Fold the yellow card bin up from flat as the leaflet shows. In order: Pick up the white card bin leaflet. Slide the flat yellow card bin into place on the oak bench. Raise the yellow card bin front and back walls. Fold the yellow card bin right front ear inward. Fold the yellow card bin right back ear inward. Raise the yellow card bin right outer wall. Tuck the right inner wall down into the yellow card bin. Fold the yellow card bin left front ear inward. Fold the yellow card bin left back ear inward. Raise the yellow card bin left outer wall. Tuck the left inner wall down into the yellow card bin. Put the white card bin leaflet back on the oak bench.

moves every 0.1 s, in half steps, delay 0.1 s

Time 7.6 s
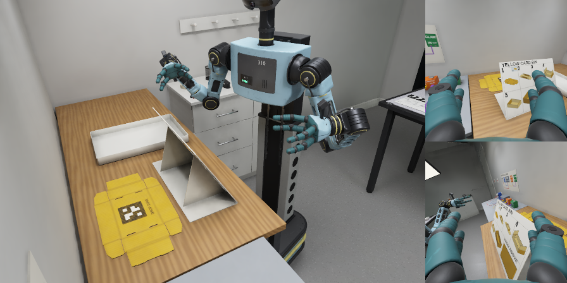C530 R453599554521507402406528482112t519434631i519566631m481566631r481434631e489651625 L544607443401507489489495599112t519566631i519434631m481434631r481566631e609652507

hold
E499501
E486513
E463536
E439558
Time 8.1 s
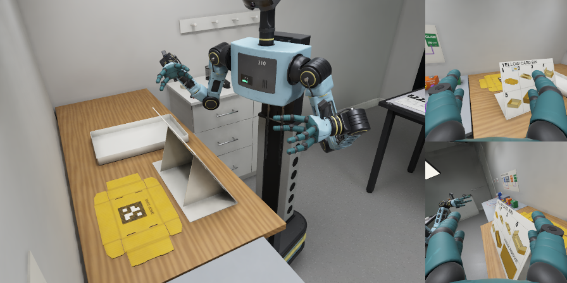C530 R452599554521507402406528482112t519434631i519566631m481566631r481434631e489651625 L544607443401507490489495599112t519566631i519434631m481434631r481566631e609652507

E431565
E446551
hold
hold
hold
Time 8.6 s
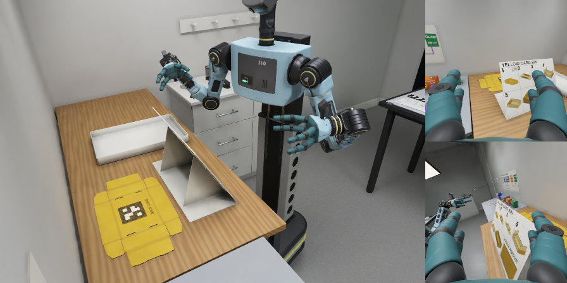C530 R452599554521507402406528482112t519434631i519566631m481566631r481434631e489651625 L544607443401507490489495599112t519566631i519434631m481434631r481566631e609652507

hold
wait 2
R500500483507496505500t500503500i500497500m500497500r500503500
R499500461516492509500t500512500i500488500m500488500r500512500
R495502433526486515500
R493502415534482518500t500511500i500489500m500489500r500511500
